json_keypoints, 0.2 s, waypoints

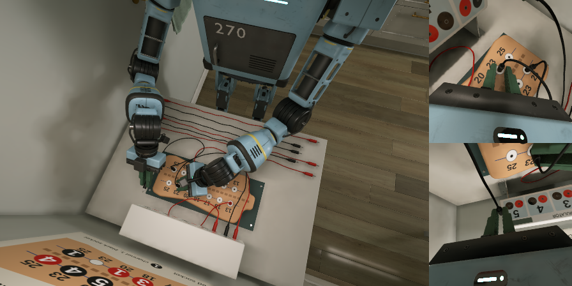R 563 -197 148, 68 0 -73, 0 100 0, 10. L 531 -104 62, 32 -65 -69, -90 -44 0, 19. Base. Camera 579 85 836, -30 -14 -94, -31 95 -5
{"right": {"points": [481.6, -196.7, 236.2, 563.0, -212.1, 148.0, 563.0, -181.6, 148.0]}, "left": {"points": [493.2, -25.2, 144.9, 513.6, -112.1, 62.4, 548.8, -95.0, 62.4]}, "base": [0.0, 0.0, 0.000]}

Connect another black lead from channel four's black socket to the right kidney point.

{"right": {"points": [481.3, -196.4, 237.0, 562.7, -206.7, 148.9, 562.7, -186.7, 148.8]}, "left": {"points": [492.1, -24.3, 153.3, 512.4, -109.6, 69.1, 547.2, -92.7, 69.2]}, "base": [0.6, 0.1, 0.000]}
